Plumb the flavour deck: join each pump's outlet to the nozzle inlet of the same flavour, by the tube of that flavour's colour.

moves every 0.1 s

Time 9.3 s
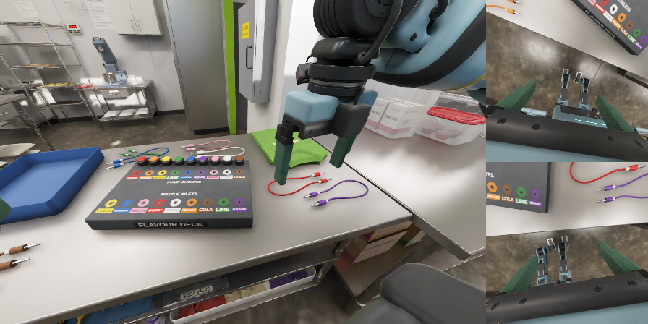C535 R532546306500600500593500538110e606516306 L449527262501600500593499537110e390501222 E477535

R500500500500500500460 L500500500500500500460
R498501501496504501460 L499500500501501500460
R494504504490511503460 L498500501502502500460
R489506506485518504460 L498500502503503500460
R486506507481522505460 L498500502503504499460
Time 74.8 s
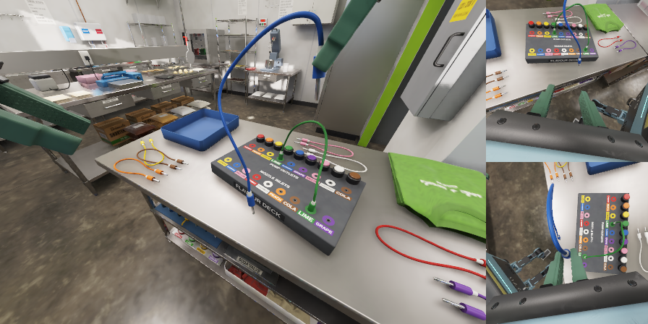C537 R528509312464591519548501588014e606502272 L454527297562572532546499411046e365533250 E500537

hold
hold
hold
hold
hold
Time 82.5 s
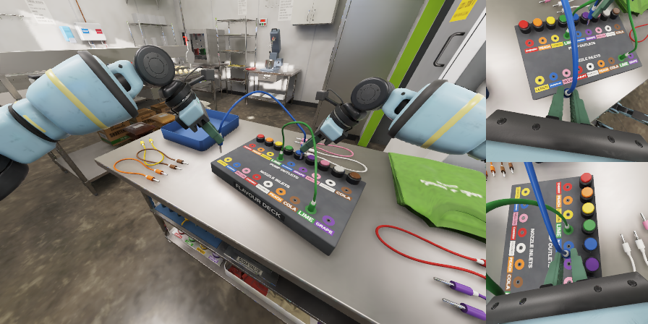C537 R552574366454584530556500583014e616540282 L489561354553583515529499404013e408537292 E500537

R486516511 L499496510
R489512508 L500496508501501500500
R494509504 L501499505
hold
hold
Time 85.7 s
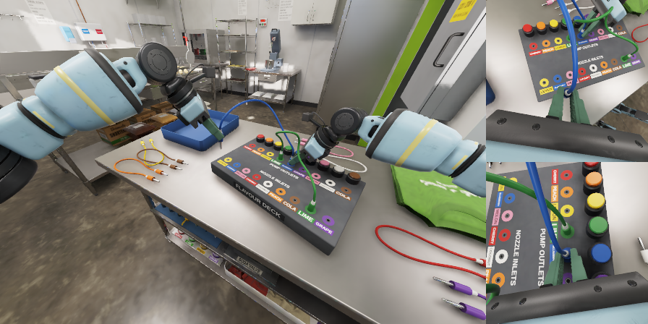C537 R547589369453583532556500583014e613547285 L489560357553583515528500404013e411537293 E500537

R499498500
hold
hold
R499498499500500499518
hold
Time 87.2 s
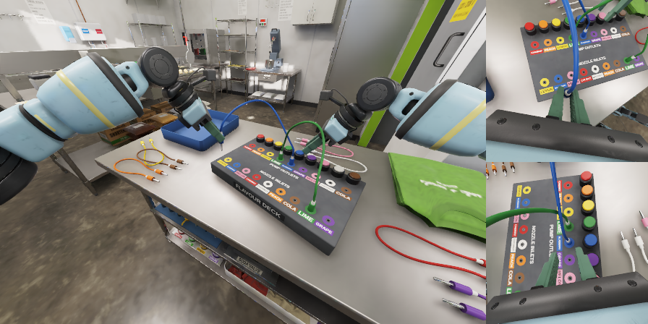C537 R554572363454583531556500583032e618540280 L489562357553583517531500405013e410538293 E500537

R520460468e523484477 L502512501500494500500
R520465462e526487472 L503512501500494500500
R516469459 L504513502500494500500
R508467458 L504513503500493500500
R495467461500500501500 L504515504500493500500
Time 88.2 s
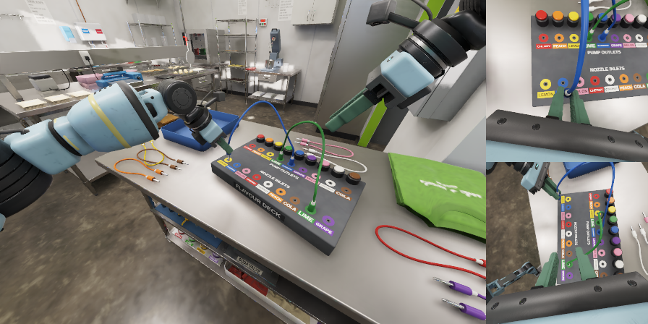C537 R545533325453583531555500583032e628524266 L494575362548583528550500413013e412543294 E500537

R470472470502498502500 L507506506500498500500
R486478463502497505500 L506505506
R505487459503497506500e521504476 L506505506
R520496461503497507500e530513467 L506504505e506499503
R526502467503496506500e531520465 L505503505
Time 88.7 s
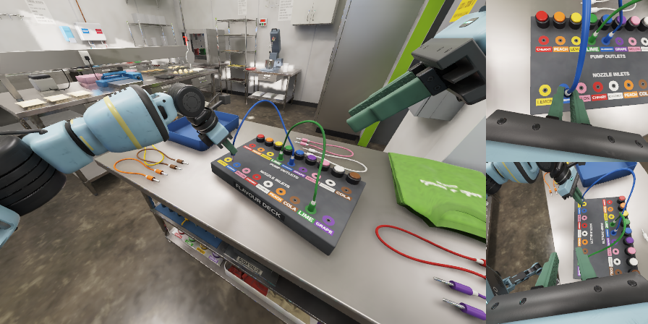C537 R543525307445577533552500586032e633522258 L497578365548583528551500414013e416543296 E500537

R525504473503496505500 L504502505500499500500
R520504478502497504500 L504503505
R516503483501498503500 L504503504
R511502489501499502500
L501501501
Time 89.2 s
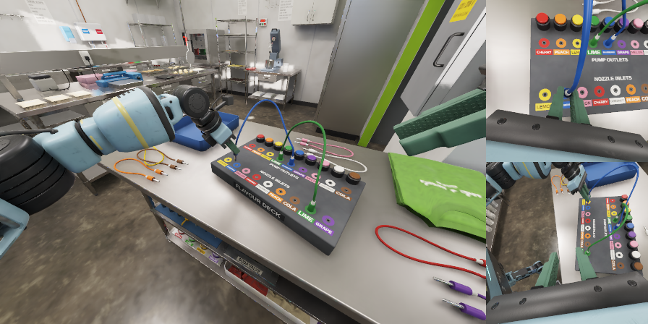C537 R553527296439571534548500588032e642531244 L499579367547583528551500414013e419543297 E500537

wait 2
R500500500
hold
L500500500500500499500
L501504500502500497500
L501508500504500494500
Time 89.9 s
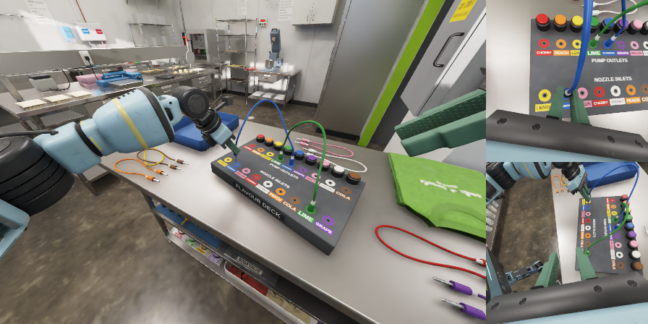C537 R553527296439572533548500588032e643531244 L499580367549582529551500414013e419544297 E500537

L501508500503500495500
L500506501502500497500
L501506500
L500507500
L500508500
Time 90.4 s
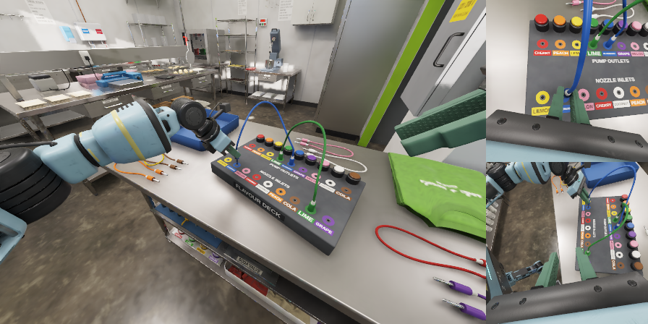C537 R553527296439572533548500588032e643531244 L500583367553578532552500414013e416548296 E500537

L499508500
L500506500
L500502500
hold
hold
L500505500
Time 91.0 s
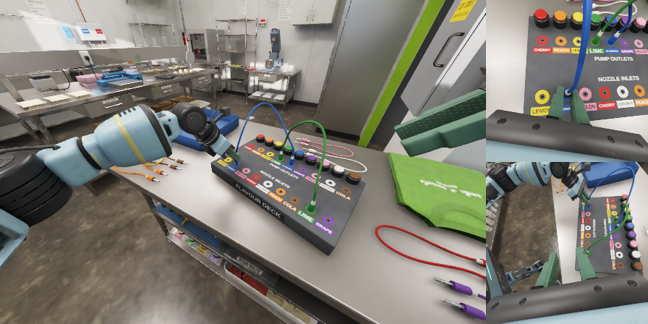C537 R553527296439572533548500588032e643531244 L500586367553579532552500414013e415550296 E500537

L500510500
L500515500
L500520500
L500520500
L499524500
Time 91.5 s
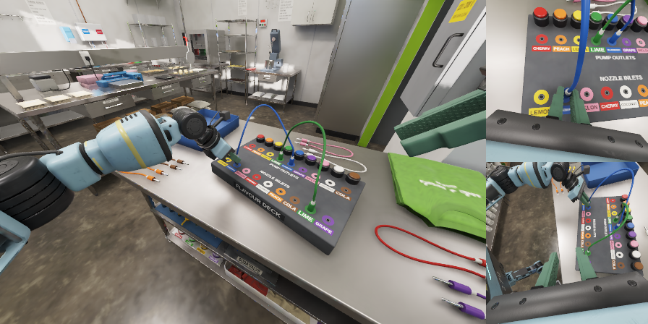C537 R553527296439571534548500588032e643531245 L500589368554577534552501414013e415552296 E500537

L499526500e503508501
L499528500e503506501
hold
hold
hold
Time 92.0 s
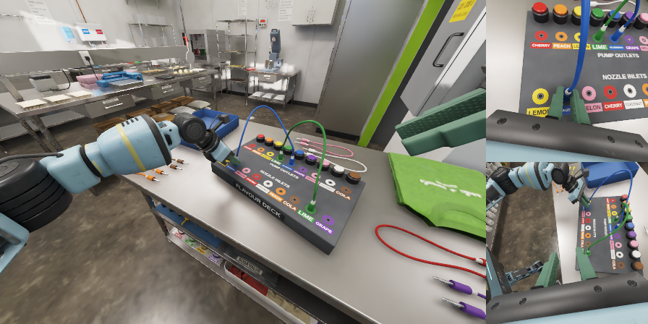C537 R553527295439571534548500588032e643531245 L500591368555576534552501414014e414553296 E500537

hold
L500512500
L500507500
L500502500
L500499500
hold
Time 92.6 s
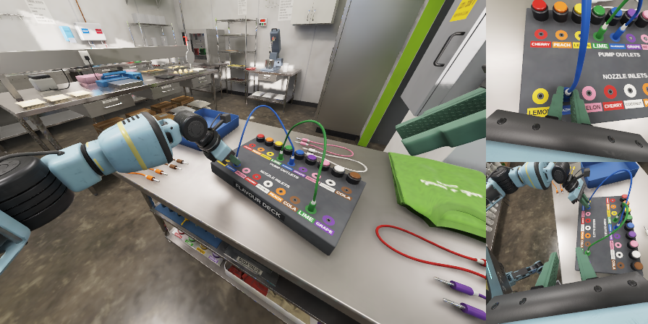C537 R553527295439572533548500588032e642530244 L500591367553578533552500414014e415552296 E500537

L500498500
hold
hold
L499498500500500500518
hold
L499500499
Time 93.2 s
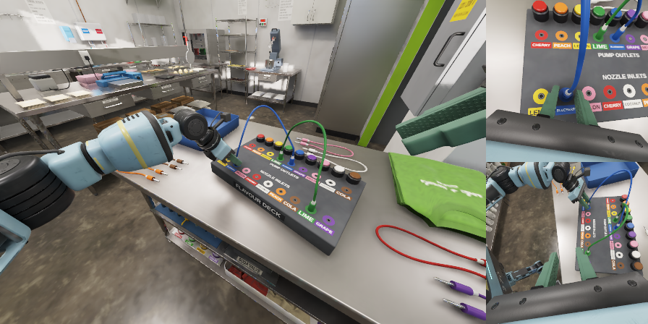C537 R553527295439572534548500588032e643530244 L500590367553578532552500414032e415551296 E500537

hold
hold
hold
L497495498
L491484494
L484471490
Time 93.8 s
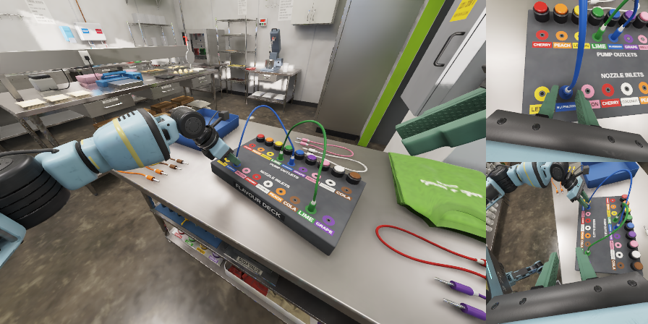C537 R553527295439572533548500588032e642530244 L498587366553579532552500414032e413550295 E500537

L480464487e480481492
L477460485e478479490
L476457484e476480487
L476459481e476483486
L477461476500501499500e475484484
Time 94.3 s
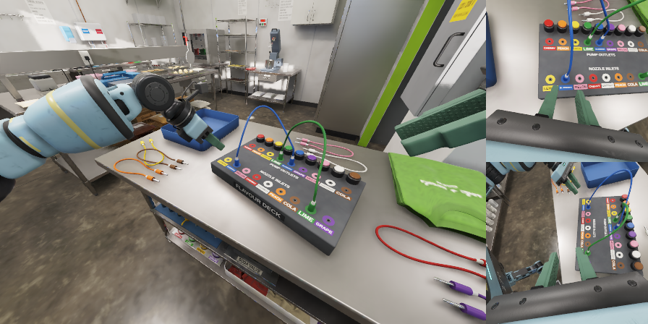C537 R553527295439572533548500588032e643531244 L486566358553578533552501414032e401540289 E500537

L477466469500501499500
L479469463501501498500
L480475459500501498500
L480476458500502498500
L481477457501502498500e473493473
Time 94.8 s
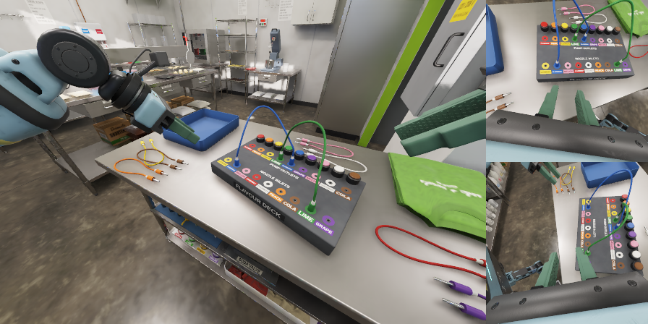C537 R553527296439572533548500588032e643531244 L474550338556576532550500413032e385536277 E500537

L481477457501501498500
L481477457501501498500
L481477457501502498500
L482478458500502498500
L482478459500502498500e482496471
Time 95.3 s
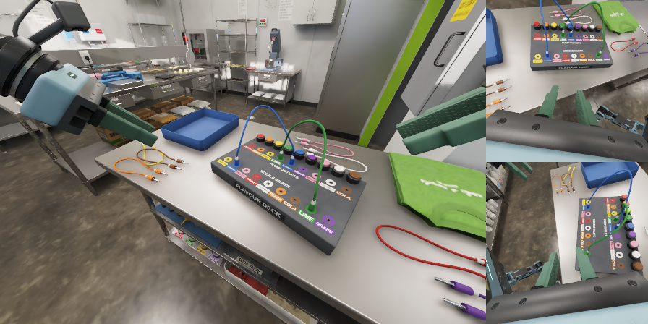C537 R553526295439571533548500588032e643530244 L463537314560573533548500412032e372533262 E500537

L483479462500502498500
L485482467500501498500
L489486473500501498500
L491488479
L494492487
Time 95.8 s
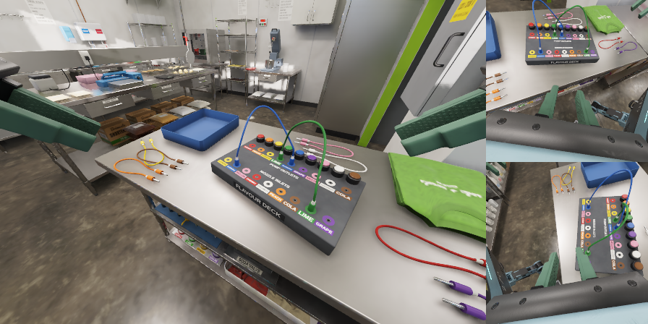C537 R553527295439572533548500588032e643531244 L456528298562571532546500411032e366533250 E500537

L498497494
L500500499
hold
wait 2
B501500500
B506503504
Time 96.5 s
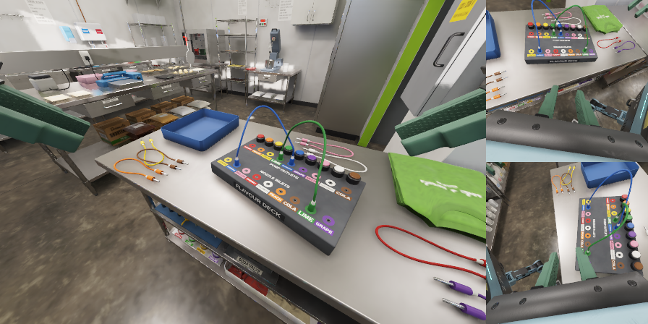C537 R553527295439572534548500588032e643531244 L455527296563571532546500411032e365533249 E500537

B516508510
B527513517
L497502504500500499500 B537518523
B546522529
B552526533
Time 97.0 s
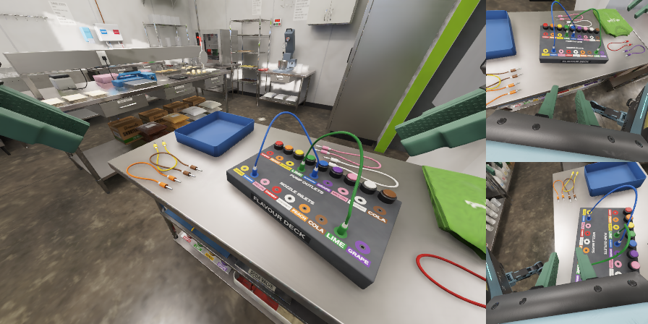C537 R553527296439571534548500588032e641531249 L455527296563571533546500411032e363533250 E500537

B556528535
B557529536
B557528536
B554527534
B548524530
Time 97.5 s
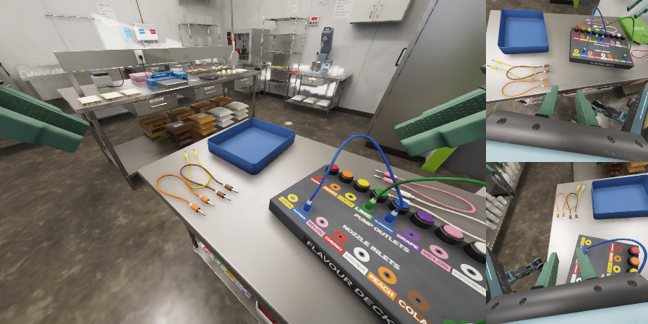C537 R553527295439572533548500588032e643531244 L455527296563571532546500411032e365533248 E500537

B540520526
L501499498 B531515520
B522510514
B511505507
hold
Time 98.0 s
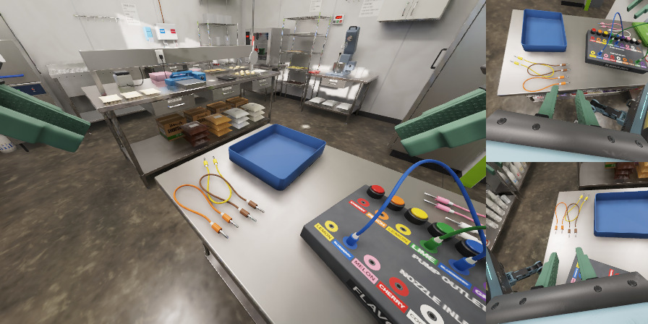C537 R553527295439572533548500588032e643530243 L455527296563571532546499411032e365533248 E500537

hold
hold
hold
hold
hold
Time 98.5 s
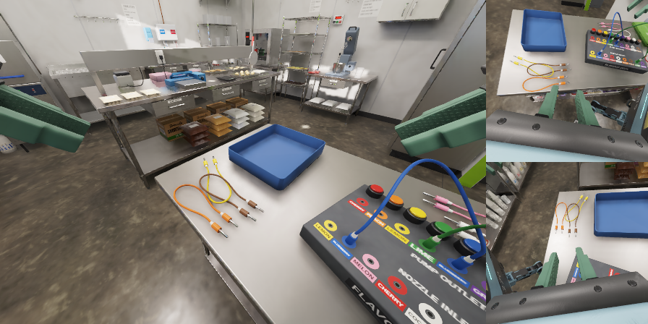C537 R553527295439572533548500588032e643531244 L455527296563571532546500411032e365533249 E500537

hold
hold
hold
R512503511498508497504
R525507521495517494500
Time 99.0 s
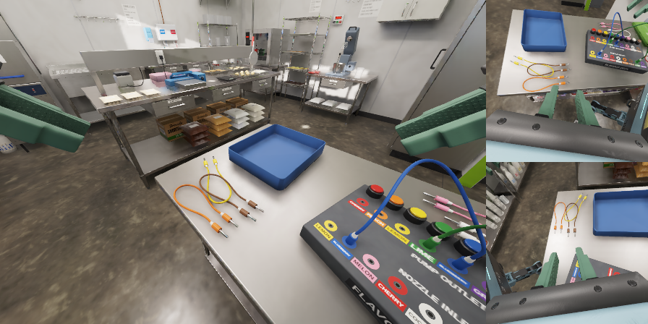C537 R555527297441573535552500586032e643530244 L455527296563571532546500411032e365533249 E500537

R535509529492524492500
R541510534491528490500
R544511536490531490500
R546512536488532491500e492490512
R546512535487532493500e490489514
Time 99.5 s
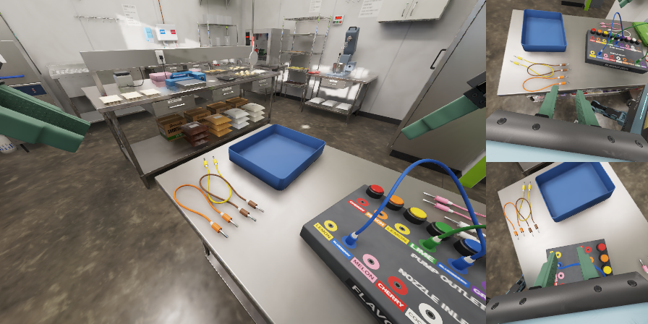C537 R577533315475587542587502548036e640527249 L455527296563571532546500411032e365533249 E500537

R546511534487532494500e488490517
R546512533486532495500e487492519
R546513529485533497500e486492519
R547519520485533499500
R548525510486531501500
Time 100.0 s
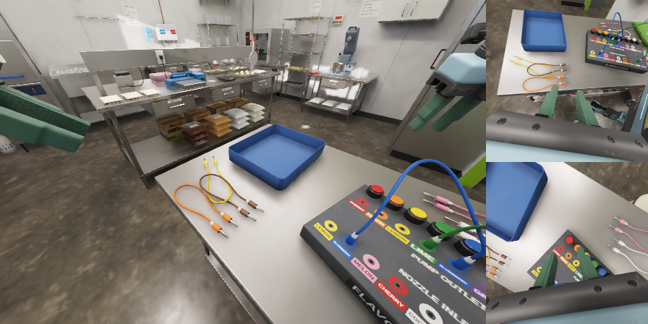C537 R602540331501597523599502490036e634524258 L455527296563571532546500411032e365533249 E500537

R548529500487529502500
R546531493488528503500
R544532490489527504500
R543532490490526506500e508512492
R543531491491526507500e507511492
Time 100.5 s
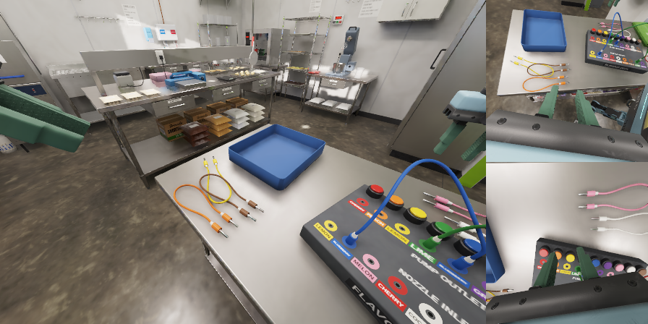C537 R626557328498600499581501441036e637530257 L455527296563571532546500411032e365533249 E500537

R542531491492526507500e505510497
R542532491492527508500
R541531492493527510500
R539530493494528511500
R535530494495529512500
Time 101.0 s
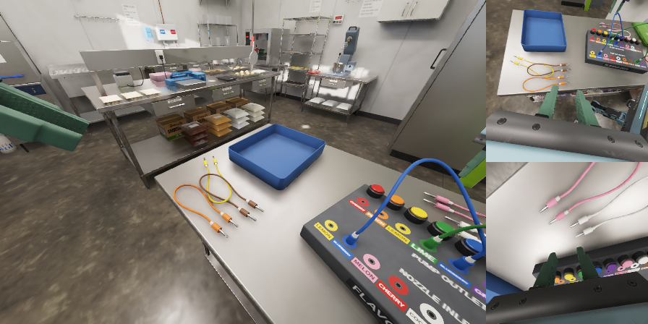C537 R647572324479597491546501411036e638537257 L455527296563571532546500411032e365533249 E500537

R524526497496531513500
R512522500498533513500
R503518503500533513500
R500515504502533514500
R498514504504532514500
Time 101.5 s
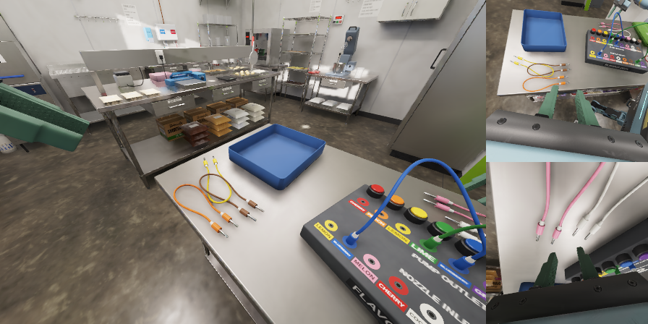C537 R655585324453588507487501401036e640545253 L455527296563571532546500411032e365533249 E500537

R498514504505531513500e519511458
R499512504506528512500e516507460
R499510505506525510500
R500509504505519508500
R500506503504514505500
